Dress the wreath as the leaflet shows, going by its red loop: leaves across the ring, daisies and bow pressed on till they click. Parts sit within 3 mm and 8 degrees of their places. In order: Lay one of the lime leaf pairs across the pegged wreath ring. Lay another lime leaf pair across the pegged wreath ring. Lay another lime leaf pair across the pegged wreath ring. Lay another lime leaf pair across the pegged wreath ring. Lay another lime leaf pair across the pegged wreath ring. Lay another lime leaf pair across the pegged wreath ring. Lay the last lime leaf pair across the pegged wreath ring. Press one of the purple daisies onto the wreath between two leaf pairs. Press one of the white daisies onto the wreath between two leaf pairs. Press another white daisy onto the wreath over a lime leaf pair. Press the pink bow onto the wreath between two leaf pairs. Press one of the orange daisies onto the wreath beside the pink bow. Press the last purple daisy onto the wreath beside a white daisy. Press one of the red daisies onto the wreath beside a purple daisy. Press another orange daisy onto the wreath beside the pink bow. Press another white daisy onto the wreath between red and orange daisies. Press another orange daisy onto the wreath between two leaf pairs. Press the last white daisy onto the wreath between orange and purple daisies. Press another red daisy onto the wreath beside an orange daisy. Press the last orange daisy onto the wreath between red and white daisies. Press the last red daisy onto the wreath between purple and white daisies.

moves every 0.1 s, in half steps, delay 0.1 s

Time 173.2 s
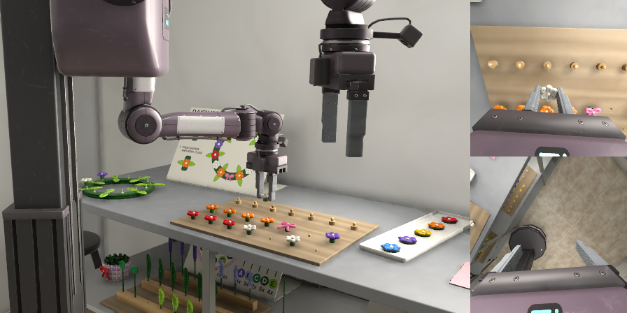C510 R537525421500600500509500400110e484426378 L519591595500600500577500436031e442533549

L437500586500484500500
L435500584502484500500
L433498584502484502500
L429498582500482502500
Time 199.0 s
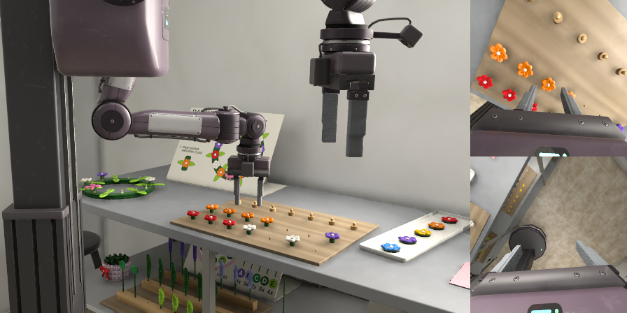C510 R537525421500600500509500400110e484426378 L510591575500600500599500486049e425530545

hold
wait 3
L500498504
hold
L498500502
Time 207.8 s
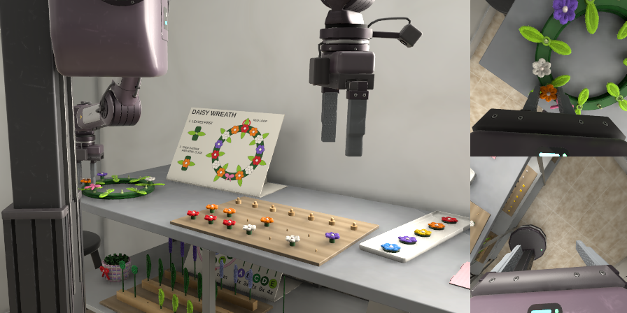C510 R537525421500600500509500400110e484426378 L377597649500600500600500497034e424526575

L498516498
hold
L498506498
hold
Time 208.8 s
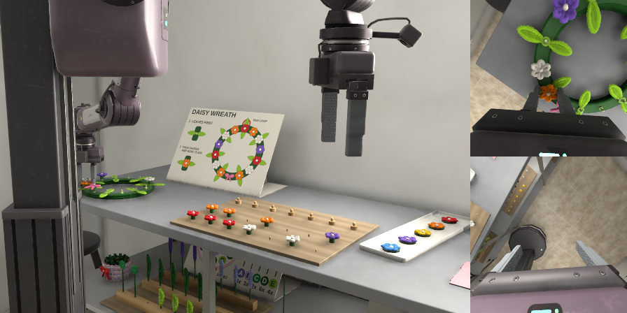C510 R537525421500600500509500400110e484426378 L377598649500600499600500497034e424526575

hold
hold
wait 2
L498502500
L498506500
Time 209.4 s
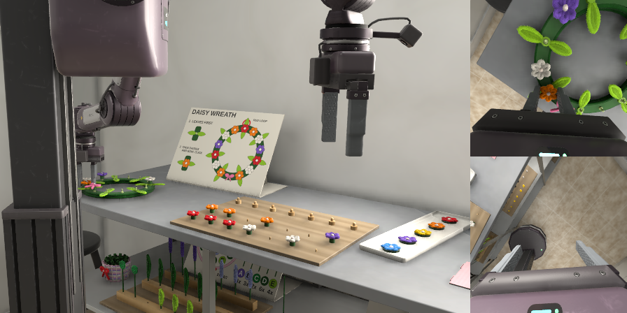C510 R537525421500600500509500400110e484426378 L377598649500600500600500497034e424526575

L498506500
L498504500500500500514
L498504500500500500510
hold
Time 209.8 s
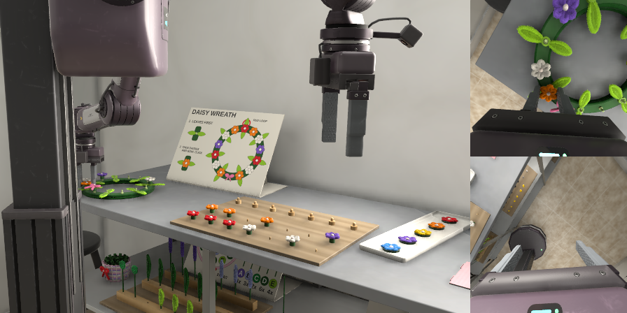C510 R537525421500600500509500400110e484426378 L377598649500600500600500497034e423526575

hold
L498498500
L498482498
L500468498
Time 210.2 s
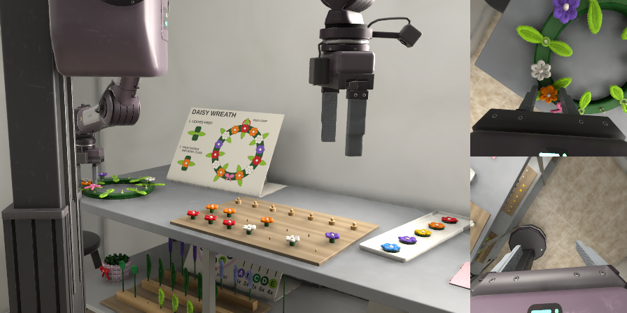C510 R537525421500600500509500400110e484426378 L377598649500600500600500497044e424526575

L504466498
L510472498500502500506
L526482501500504500500
L548492503500508498500
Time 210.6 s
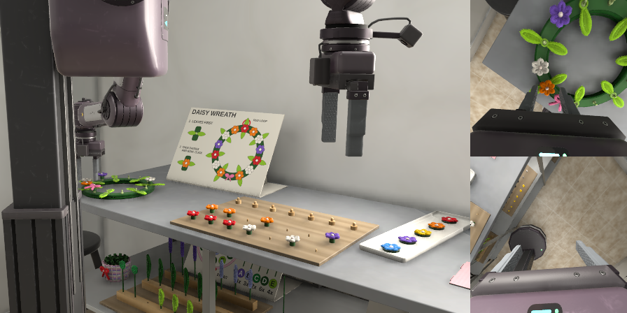C510 R537525421500600500509500400110e484426378 L379592649500600500600500496044e427527574

L576496504500512498500
L596498503500514500500
L606500501500514500500
L608500497500514500500
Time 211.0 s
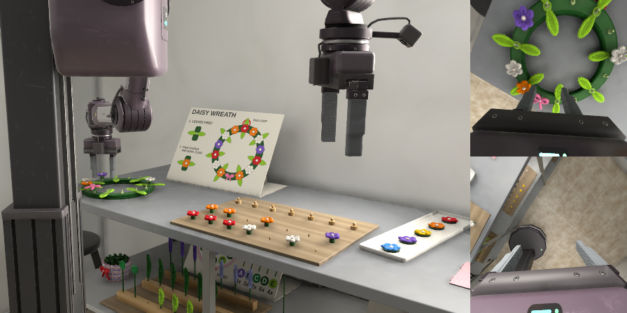C510 R537525421500600500509500400110e484426378 L397591650500600500599500487050e436530568

L606500495500516500500
L604500493500516498500
L606500489500516498500
L606500487500514500500
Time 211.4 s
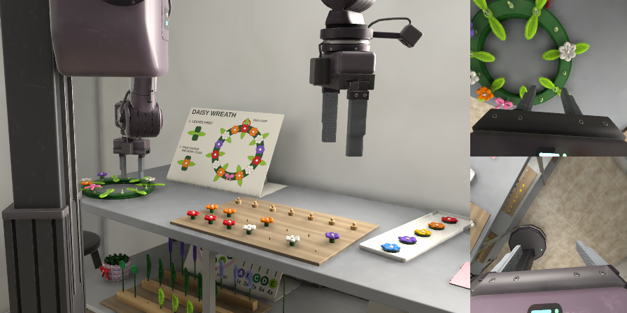C510 R537525421500600500509500400110e484426378 L421591649500600500597500475050e442532561

L607500483500514498500
L605500479500516498500
L603500475500516500500
L603500471500516500500
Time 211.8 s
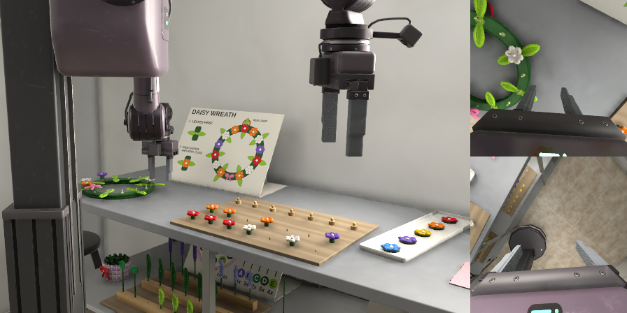C510 R537525421500600500509500400110e484426378 L445591644500600500593501464050e444533554

L601500469500516498500
L601500467498516498500
L599500461498516498500
L597498457500516498500
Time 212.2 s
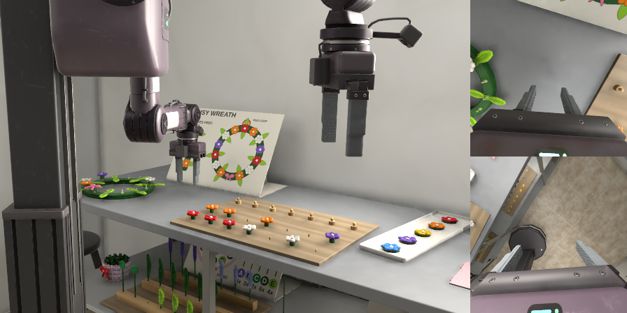C510 R537525421500600500509500400110e484426378 L468591637500600500588500453050e445533550

L595500453500514498500
L594500449500514500500
L592500445500516500500
L588500443500516498500
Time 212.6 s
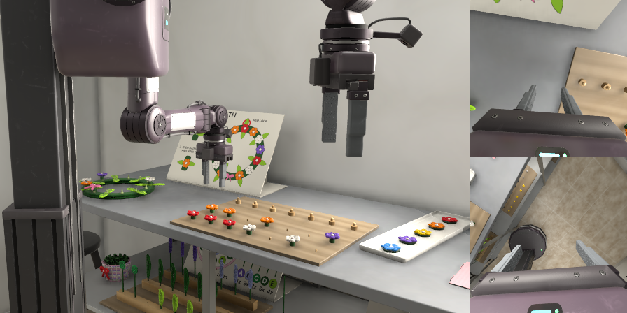C510 R537525421500600500509500400110e484426378 L487591627500600500583501445050e443533548

L586498439498516498500
L586498435498516498500
L584500433500516500500
L578500430500514500500
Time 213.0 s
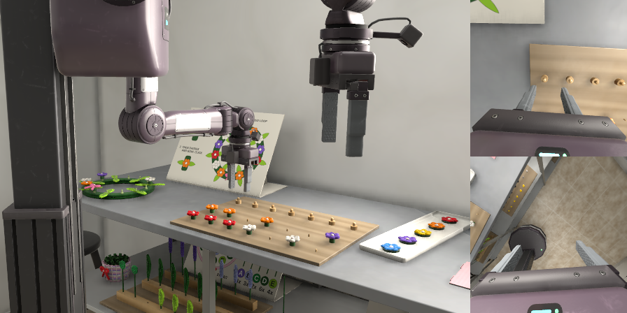C510 R537525421500600500509500400110e484426378 L508591612500600500575500434050e443533550

L574498426498514498500
L574498422498516498500
L570498420500516500500
L567500418500516500500
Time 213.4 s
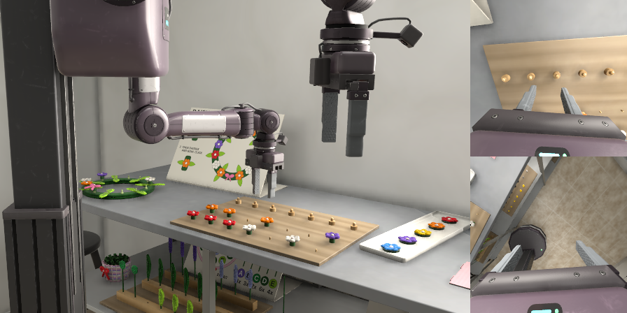C510 R537525421500600500509500400110e484426378 L525591595500600500567500425050e446533552

L565500416500516498500
L563500412498516498500
L559498410498514500500
L557498410500514500500
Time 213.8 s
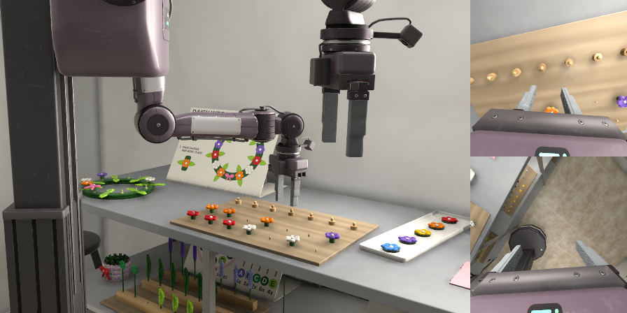C510 R537525421500600500509500400110e484426378 L540591575500600500557500418050e453532553

L553498410500516498500
L551498408498516498500
L549498403498516500500
L545498405498516500500
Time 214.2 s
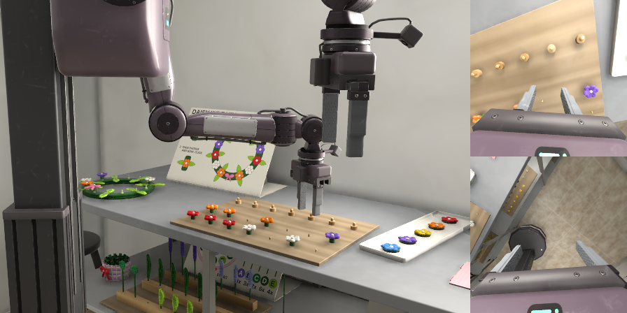C510 R537525421500600500509500400110e484426378 L551591554500600500547500412050e462531552

L536498421500512498500
L528498439500510498500
L517498459
L509498476498504500500
